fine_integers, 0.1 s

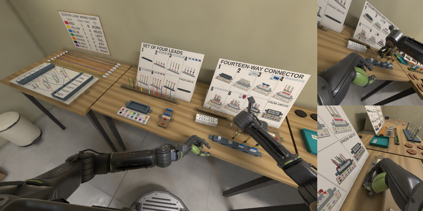R 535 -464 828, 54 -19 -82, -28 -96 4, 13, tips 17 28 124, 15 68 127, 6 43 72, -10 40 64, -21 39 58. L 350 -192 856, -16 -91 -37, -99 17 0, 7, tips 15 -31 124, 15 -63 125, 7 -43 74, -10 -41 65, -21 -39 60. Base. Head 6 49. Camera 99 7 1427, 66 7 -75, 10 -99 0
53524,-46352,82846,28633,-3930,8884,1283,1696,2781,12445,1498,6833,12663,630,4296,7171,-988,4020,6356,-2123,3947,5759,35008,-19213,85641,13330,-15824,8982,690,1477,-3101,12440,1546,-6266,12550,655,-4315,7412,-970,-4070,6548,-2147,-3885,5962,0,0,0,1039,8499

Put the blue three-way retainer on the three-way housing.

53510,-46366,82568,28661,-3939,8834,374,1501,3270,12339,1542,6034,12468,635,4306,7076,-989,4083,6274,-2129,3959,5682,35035,-19226,85626,13332,-15823,8978,687,1550,-3097,12419,1534,-6259,12545,611,-4325,7393,-973,-4074,6513,-2128,-3880,5966,1,-24,1,1039,8499
